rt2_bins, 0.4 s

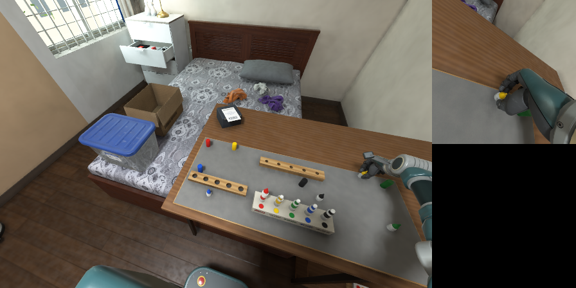R 687 -487 816, 0 0 -100, 97 -25 0, 19, tips 15 30 124, 24 65 125, 6 64 125, -10 40 66, -21 39 60. Base. Camera 129 19 1446, 63 20 -75, 31 -95 0

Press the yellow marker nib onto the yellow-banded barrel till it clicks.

0 127 129 135 128 128 128 232 128 130 128 128 123 128 128 124 128 128 128 128 128 128 128 128 128 128
